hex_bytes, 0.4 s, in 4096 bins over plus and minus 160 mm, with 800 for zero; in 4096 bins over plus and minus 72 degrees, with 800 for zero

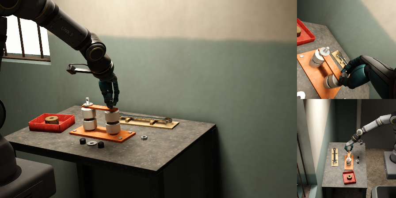R -140 410 1372, 1 100 -2, 35 1 94, 11, tips 13 28 104, 20 51 105, 5 52 105. Base. Camera 1319, -2 28 96, 100 6 0

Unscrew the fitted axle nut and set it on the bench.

7FF80C7FE7F57FA30DFFF8008008007FF7EC7FD800800800800800800
